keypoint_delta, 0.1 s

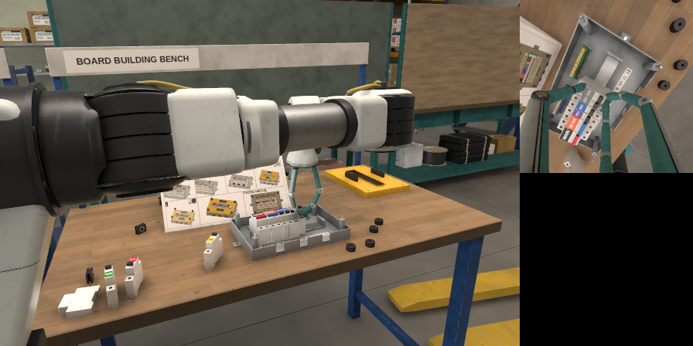R 107 418 926, -1 100 3, 35 3 -94, 28, tips 0 -51 201, 6 1 199, -4 1 199. Base. Camera 497, -1 30 95, 100 3 0

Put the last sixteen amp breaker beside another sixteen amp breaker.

R499504500499500505502500497t500533495i483476487m516477487 B500500500
